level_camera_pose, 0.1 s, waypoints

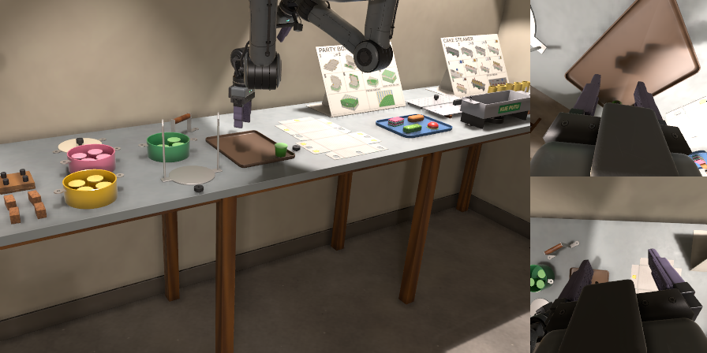R 34 331 1977, -39 83 40, 71 0 70, 94. L -53 560 1703, 0 100 0, 34 0 94, 58. Base. Camera 1469, 2 41 91, 100 -4 0
R509583744461583540571500570094 L487640676500600500534500594058 B500500500

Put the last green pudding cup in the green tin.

R509583744461583540572500570094 L502641673500600500534500594058
